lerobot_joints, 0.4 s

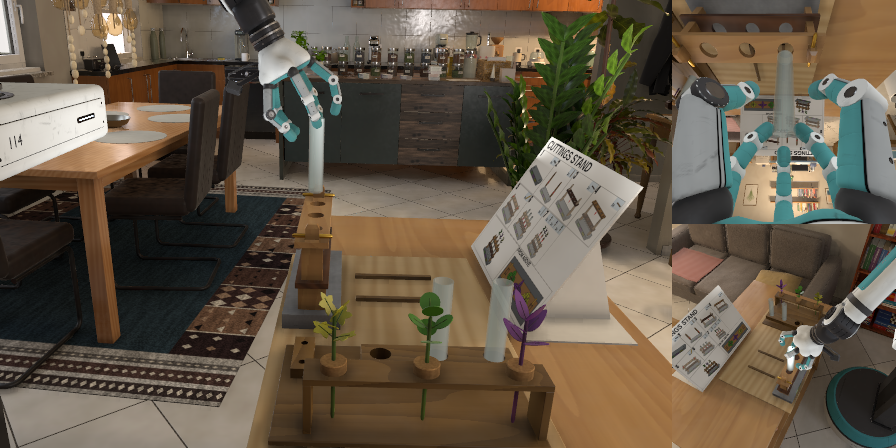R joints -52 22 115 -48 33 55, 475 375 321, 50 -1 -86, 70 59 40, 61, tips 0 -55 147, 52 -17 147, 13 15 149, -24 33 146, -18 -8 149. Torso joints 830. Base. Camera 527 -672 475, -1 95 -32, 100 1 2
{"j1.pos": -52.4, "j2.pos": 22.2, "j3.pos": 115.0, "j4.pos": -47.8, "j5.pos": 33.2, "j6.pos": 55.4, "grip.pos": 39, "thumb_x.pos": 0.0, "thumb_y.pos": -54.9, "thumb_z.pos": 146.9, "index_x.pos": 52.0, "index_y.pos": -17.0, "index_z.pos": 146.5, "middle_x.pos": 12.6, "middle_y.pos": 15.3, "middle_z.pos": 148.8, "ring_x.pos": -24.3, "ring_y.pos": 32.8, "ring_z.pos": 146.3, "little_x.pos": -17.7, "little_y.pos": -8.1, "little_z.pos": 148.5, "t1.pos": 830.0, "forward.pos": 0.0, "left.pos": 0.0, "turn_left.pos": 0.0}

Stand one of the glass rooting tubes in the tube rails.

{"j1.pos": -52.5, "j2.pos": 23.3, "j3.pos": 115.1, "j4.pos": -49.4, "j5.pos": 32.1, "j6.pos": 57.4, "grip.pos": 29, "thumb_x.pos": 0.0, "thumb_y.pos": -55.3, "thumb_z.pos": 146.9, "index_x.pos": 51.9, "index_y.pos": -16.6, "index_z.pos": 146.3, "middle_x.pos": 2.9, "middle_y.pos": 5.7, "middle_z.pos": 142.2, "ring_x.pos": -24.4, "ring_y.pos": 32.9, "ring_z.pos": 146.3, "little_x.pos": -6.4, "little_y.pos": -0.8, "little_z.pos": 142.2, "t1.pos": 830.0, "forward.pos": 0.1, "left.pos": 0.0, "turn_left.pos": 0.0}
